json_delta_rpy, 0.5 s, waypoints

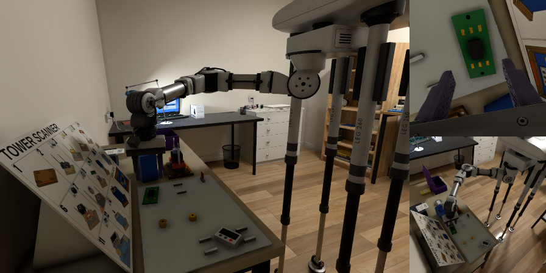R 813 -20 890, -1 -1 -100, 98 -22 -1, 58. Base. Camera 862 607 1160, -34 -91 -24, -93 36 -3

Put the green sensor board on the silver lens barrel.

{"arm": {"position": {"x": 3.0, "y": 12.2, "z": -47.7}, "rotation": {"roll": 0.1, "pitch": -0.3, "yaw": 0.3}}, "base": {"forward": -0.1, "left": 0.1, "turn_left": 0.0}}
